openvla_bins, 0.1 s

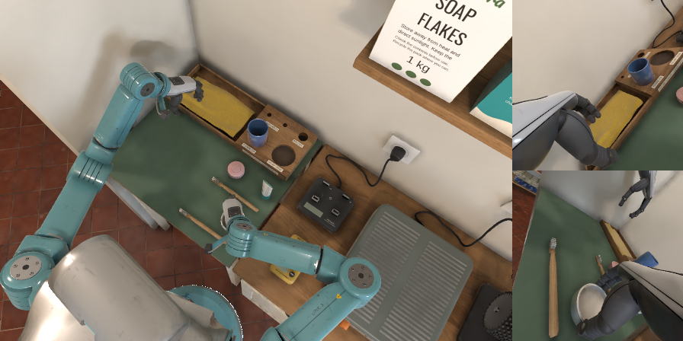R -72 146 1105, -3 38 92, -16 -91 37, 66, tips 15 5 125, 21 86 126, 4 86 125. L -202 -196 1096, -3 38 92, -72 63 -29, 62, tips 15 -8 124, 21 -85 125, 4 -86 125. Base. Camera 1106, 3 -38 -92

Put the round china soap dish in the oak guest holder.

128 126 124 128 128 128 133 128 130 127 128 126 128 128 126 128 128 128 128 128 128 128 165 128 128 128 128 128 128 128 128 128 128 128 128
